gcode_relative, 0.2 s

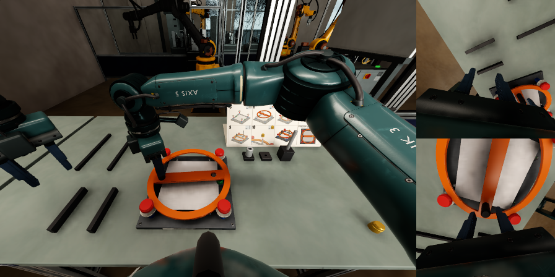R 380 142 961, 0 -1 -100, -87 -49 0, 43. L 311 349 1018, 0 0 -100, 79 -61 0, 46. Base. Head 0 38. Camera 116 0 1264, 79 0 -62, 0 -100 0

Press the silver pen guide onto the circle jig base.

T1 G91 G1 X13.9 Y-30.3 Z8.7
